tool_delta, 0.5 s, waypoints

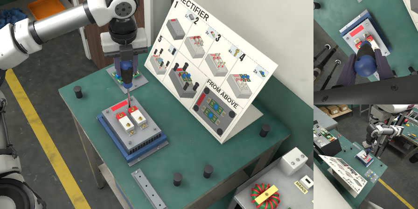R -83 668 620, -2 100 0, 98 2 21, 33. Base. Camera 906, 0 80 60, 100 0 0

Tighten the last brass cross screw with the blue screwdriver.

R497505501499500637491 B500500500
